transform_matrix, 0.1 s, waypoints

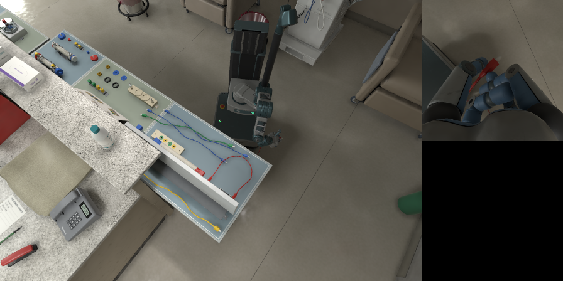R 332 310 524, -46 50 -73, 88 12 -47, 4, tips 0 -26 166, -17 0 125, 0 -3 145, 23 0 95. Base. Camera 1176 -28 2247, -40 -9 -91, -15 99 -3
matrix: 0.143 0.875 -0.462 0.332 0.857 0.124 0.500 0.310 0.495 -0.468 -0.732 0.524; gripper: 0.004; thumb: 0.000 -0.026 0.166; index: -0.017 0.000 0.125; middle: 0.000 -0.003 0.145; ring: 0.023 0.000 0.095
base: 0.000 0.000 0.000

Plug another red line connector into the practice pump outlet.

matrix: 0.145 0.873 -0.465 0.332 0.854 0.127 0.504 0.310 0.499 -0.470 -0.728 0.564; gripper: 0.000; thumb: 0.000 0.009 0.149; index: -0.020 0.000 0.121; middle: 0.000 -0.015 0.138; ring: 0.023 0.000 0.099
